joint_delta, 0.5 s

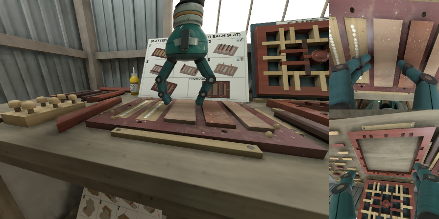R joints 125 117 -59 134 108 -102 -42, 371 -371 202, 29 -17 -94, 2 98 -17, 126, tips 0 -75 146, 12 74 147, -12 74 147. L joints 135 52 -94 110 -74 76 -7, 450 44 40, 0 1 -100, 0 -100 -1, 60, tips 0 39 145, 12 -38 146, -12 -38 146. Torso joints 348. Base. Head 14 17. Camera 181 23 94, 93 23 -30, 25 -97 0

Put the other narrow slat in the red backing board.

R501500501499501499499500i500500500m500500500 L535703502614536550419501t500500500i500500500m500500500 B500500500
